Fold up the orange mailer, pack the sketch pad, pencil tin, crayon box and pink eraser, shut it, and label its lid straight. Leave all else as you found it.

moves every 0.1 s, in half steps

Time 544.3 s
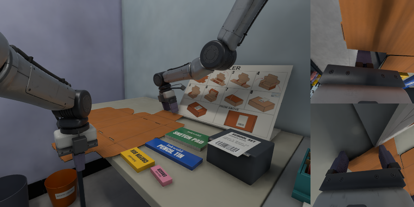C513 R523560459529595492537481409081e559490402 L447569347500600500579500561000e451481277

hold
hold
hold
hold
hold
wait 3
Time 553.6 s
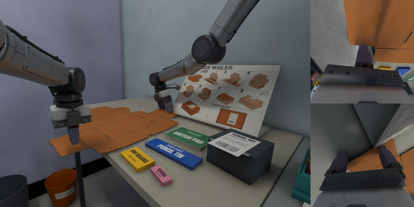C513 R516560465528596491538480410084e552484412 L438555361499600501579500561000e445478284

L461504559
L461504557
L461504559500500502500
R517536496505468513500 L461506559e495492571
R517536496505468513496 L461506557502500501500
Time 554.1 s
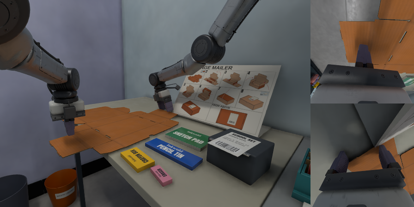C513 R516560465529595491539480410081e552484412 L427556377498600503579500561000e444477302

L461504557502500501500
L463506559502500501500
L465514558
L468526551500500502500
L482544535502500501500
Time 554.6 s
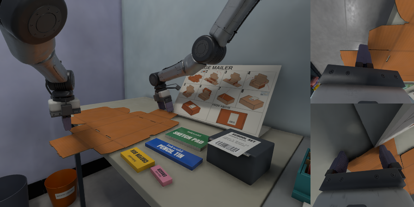C513 R516560465528596491539480410083e552484411 L417558391497600504579500561000e447474324

L494558518
L504548501500500502500
R516536498505468511505 L508524498
hold
L504506493
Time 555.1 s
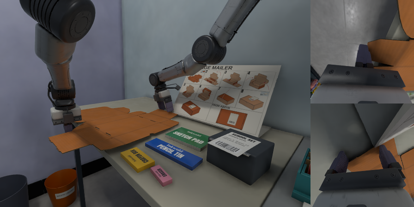C513 R516560465528596492540481410083e552484411 L414567395495600506579500561000e453472337

R518536498
hold
R518536498503470512500
hold
hold
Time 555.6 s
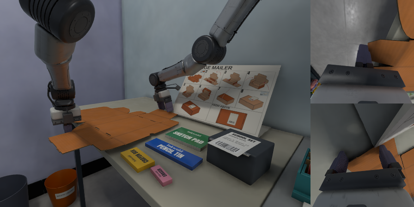C513 R516560465528596492540481410083e552484411 L414567395495600506579500561000e453472337

hold
hold
hold
hold
hold
hold
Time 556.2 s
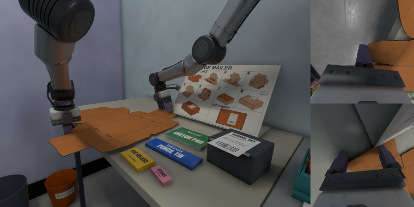C513 R516560465528596492540481410083e552484411 L414567394495600505579501561000e453472337

hold
hold
hold
hold
L499502486
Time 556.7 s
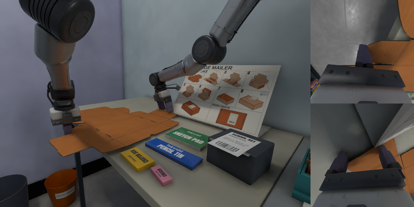C513 R516560465527596492540481410083e552484411 L414567394495600505579501561000e453472337

L491502473
L499502461
L514504464
R520536497 L523506469
R520534499502468510500 L519504479
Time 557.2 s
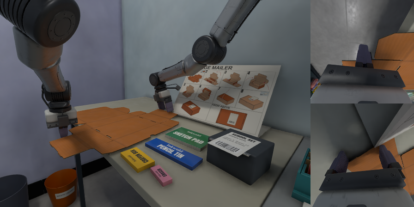C513 R516560465527596492540481410083e553484411 L414567387495600505579501561000e449475325

R521534501 L517502485
R521536503 L522506480
R521536503 L525508475
R522536505505470513500 L526510473
L530512470
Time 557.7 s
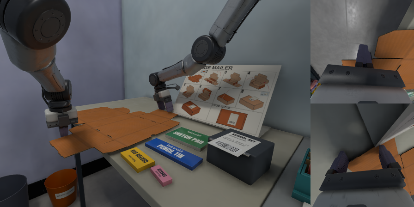C513 R516560465528596491541480411081e553484411 L415566386494600507579500561000e448477320

R525536508505470511500 L532512469
R527536510505470511500 L535514468
R528536512 L537514468e495504470
R530536513 L539516467
R534534512504474509500 L536512472
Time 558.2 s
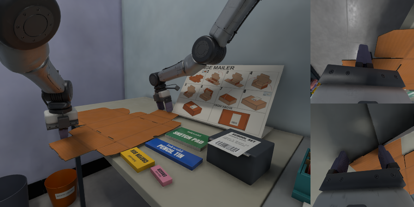C513 R515561466524597494548483414075e554485411 L418566381494600506579501561000e447478314

L529506483
R527528508 L518502489
R527528508500496494500 L523504484
L524506482
L523508486
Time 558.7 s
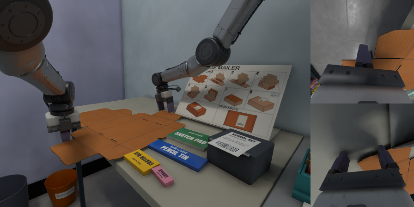C513 R516561467520598496556485418077e556486410 L421566377494600506579501561000e447479308

hold
L518506498
hold
R526526506 L513506503
L510506506
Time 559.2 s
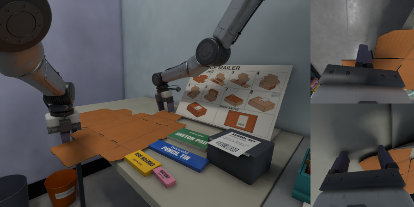C513 R516561467520598496557485419076e556486410 L422567377495600505579501561000e447479308

L509504510
L507502511
hold
hold
L502502501
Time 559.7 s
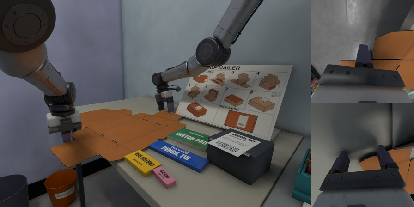C513 R516561467520598496558485420076e556486410 L422567378495600505579501561000e447479310

hold
hold
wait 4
L505502503
hold
hold
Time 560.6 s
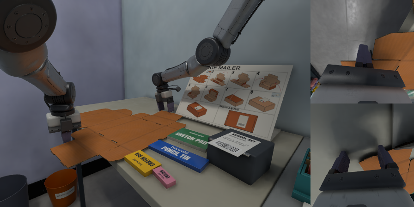C513 R516561467520598496558485420075e556486410 L422567379495600505579501561000e447479310

hold
hold
hold
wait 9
R514506499504506491519 L501502498
R503486489506506490500 L497502497
